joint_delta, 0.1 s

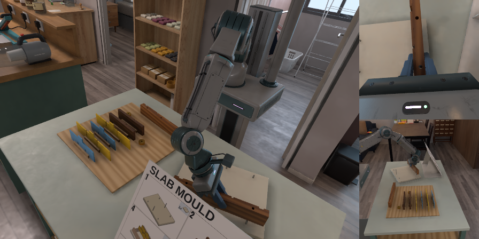R joints -24 61 -6 76 53 57 54, 592 339 885, -21 57 -80, 94 35 0, 22. Torso joints 589. Base. Camera 1005 471 1454, -63 -50 -59, -67 74 9

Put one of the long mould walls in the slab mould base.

R501505500499500497498479 B500500500
